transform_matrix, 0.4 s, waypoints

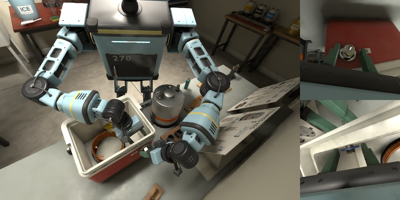R 481 34 903, 17 47 -87, 41 -84 -37, 56. L 533 65 902, -37 -54 -75, 49 -80 34, 50. Base. Camera 780 22 1542, -64 9 -76, 7 100 6
right matrix: 0.898 0.406 0.172 0.481 0.289 -0.836 0.466 0.034 0.333 -0.369 -0.868 0.903; gripper: 0.056
left matrix: 0.788 0.490 -0.373 0.533 0.243 -0.804 -0.543 0.065 -0.565 0.337 -0.753 0.902; gripper: 0.050
base: 0.000 0.000 0.000

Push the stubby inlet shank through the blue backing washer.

right matrix: 0.901 0.396 0.174 0.475 0.280 -0.840 0.464 0.020 0.330 -0.370 -0.868 0.928
left matrix: 0.786 0.492 -0.375 0.546 0.244 -0.804 -0.543 0.084 -0.568 0.335 -0.751 0.928
base: -0.001 0.000 0.000
